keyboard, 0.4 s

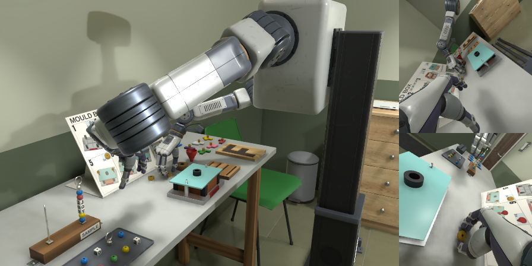R -116 550 1265, 0 100 0, -67 0 -75, 31, tips 14 24 125, 24 70 125, 6 70 125, -10 40 66, -22 39 59. L -197 438 965, -10 98 17, -40 12 -91, 86, tips 15 5 124, 24 -95 126, 6 -97 126, -10 -41 66, -22 -39 59. Base. Camera 574, 0 30 95, 100 -1 0

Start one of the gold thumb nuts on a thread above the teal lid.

R> f6 L> x26 thumb 0 -7 0 index 0 14 0 middle 0 16 0
